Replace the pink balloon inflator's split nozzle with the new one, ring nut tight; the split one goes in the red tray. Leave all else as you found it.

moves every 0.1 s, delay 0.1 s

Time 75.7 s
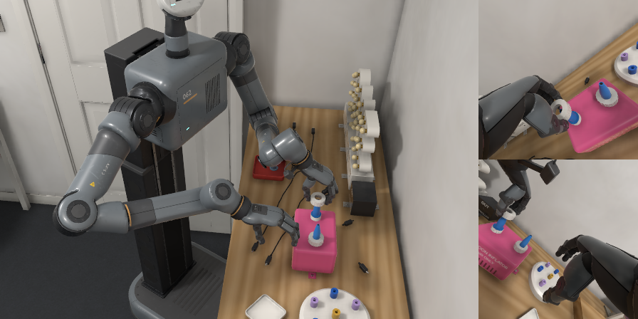C541 R527765470532594487594467495075t516501623i528592624m506592625r483592621e404719446 L562777516499600500400499505036t516479623i526426625m506428623r486432621e521762601

L500522500500477500500
L500519500500480500500
L500517500500484500500
L500513500500487500500e497500491
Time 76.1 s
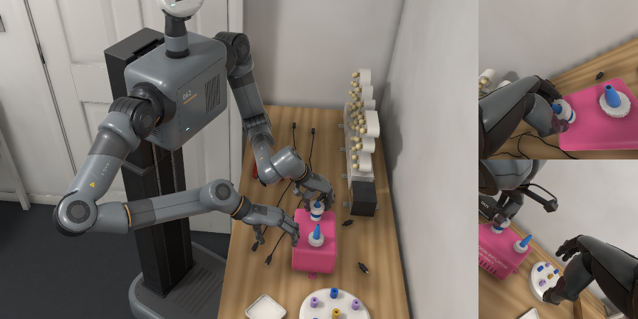C541 R527765470532594487594467494075t516501623i528592624m506592625r483592621e404719446 L562786516500600500403500474036t516479623i526426625m506428623r486432621e516764594

L500511500500489500500
L501510500500491500500
L500510500500492500500
L500508500500493499500
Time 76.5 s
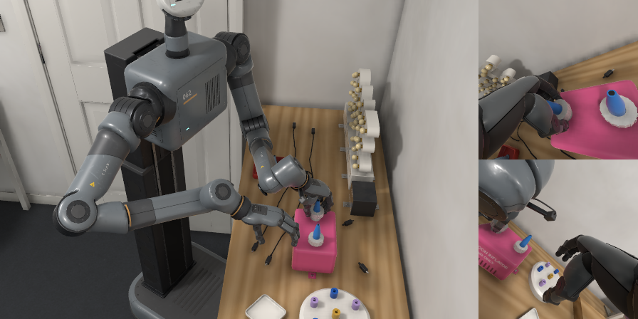C541 R527765470532594487594467494075t516501623i528592624m506592625r483592621e404719446 L562790516500600500409499459036t516479623i526426625m506428623r486432621e514764590

L500505500500495500500
hold
hold
L500505501501522500500t506475493
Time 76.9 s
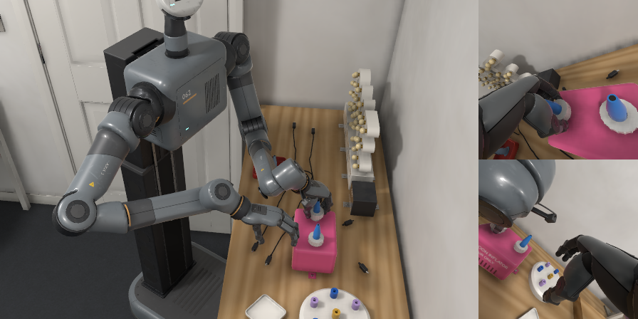C541 R527765470532594487594467495075t516501623i528592624m506592625r483592621e404719446 L562791516500600499412500453036t516479623i526426625m506428624r486432621e513764588

L500504501500544500500
L500504501500553501500e521495555
L500505500500553501500t505474493e525489553
L499505499500553501500e526483550
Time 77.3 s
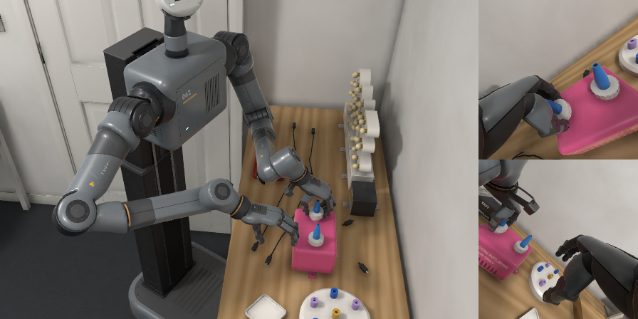C541 R527765470532594487594467495075t516501623i528592624m506592625r483592621e404719446 L562791516500600500401500512036t518479623i526425625m506428623r486432621e518764603

L498505499500554501500e527478546
R500502498 L498505499500554501500e531472539
L497505499500553501500e535466531
L497505499499553501500
